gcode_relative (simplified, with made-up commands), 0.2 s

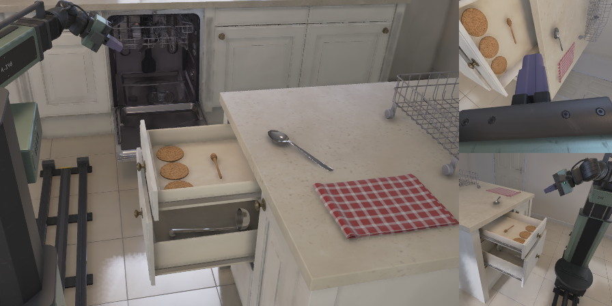R 492 -354 694, -1 -82 -57, -1 -57 82, 0. Base. Camera -1035 -296 1274, 80 -24 -55, -25 -97 5

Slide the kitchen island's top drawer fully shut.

G91 G1 X0.0 Y-0.1 Z-20.3 A0.2 B0.0 C0.0 S0.0
